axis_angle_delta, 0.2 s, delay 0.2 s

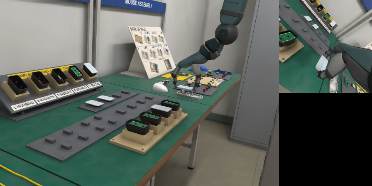R 31 -454 79, -8 -1 -100, 1 -100 1, 54, tips 15 12 124, 24 81 125, 7 81 125. Base. Camera 961 -168 310, -85 -44 -28, -48 88 8

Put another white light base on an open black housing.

position: -0.1 0.0 0.0; rotation: 0.06 0.69 -0.72 0.1; gripper: 4.0; thumb: 0.1 0.7 0.0; index: 0.0 -0.3 0.0; middle: 0.0 -0.3 -0.1
base: 1.0 0.0 0.0
